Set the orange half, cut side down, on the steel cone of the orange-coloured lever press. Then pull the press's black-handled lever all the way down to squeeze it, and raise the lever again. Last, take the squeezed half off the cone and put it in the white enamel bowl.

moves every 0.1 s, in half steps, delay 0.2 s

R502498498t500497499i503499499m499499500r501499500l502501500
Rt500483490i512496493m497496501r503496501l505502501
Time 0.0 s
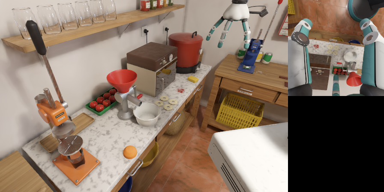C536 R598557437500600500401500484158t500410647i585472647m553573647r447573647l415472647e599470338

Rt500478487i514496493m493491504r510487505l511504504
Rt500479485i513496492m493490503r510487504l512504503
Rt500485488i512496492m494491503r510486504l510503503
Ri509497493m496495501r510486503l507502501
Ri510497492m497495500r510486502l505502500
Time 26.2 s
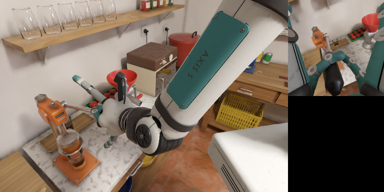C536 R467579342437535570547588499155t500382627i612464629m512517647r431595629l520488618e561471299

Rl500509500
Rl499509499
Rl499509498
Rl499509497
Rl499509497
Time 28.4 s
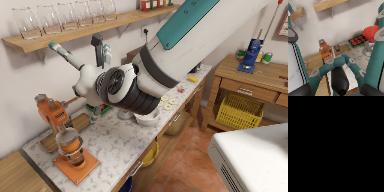C536 R454554349439536571550586500155t500382627i612464629m512517647r431595629l510505622e571466301

R430438550498500500500l503498500
R425448553498500500500l503499499
R422456557498500500500
R420468558498502500500
R422476559
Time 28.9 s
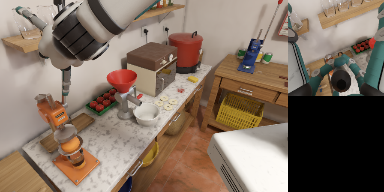C536 R434539363440538570552586497155t500382627i612464629m512517647r431595629l513505623e563470305

R428490556500500500500
R441500552
R453506542500500500500
R464508532
R482504519500500500500
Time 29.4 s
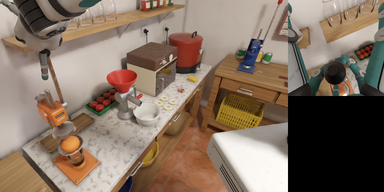C536 R415536378441540570553585496155t500382627i612464629m512517647r431595629l514505622e547480312

R497500506
hold
hold
hold
hold
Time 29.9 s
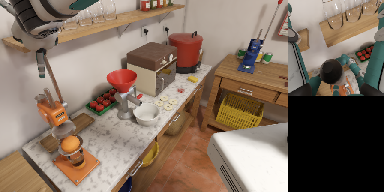C536 R412537380441540570553585496155t500382627i612464629m512517647r431595629l514505622e545482313

R504500499
R505500497
hold
R502498498
hold
hold
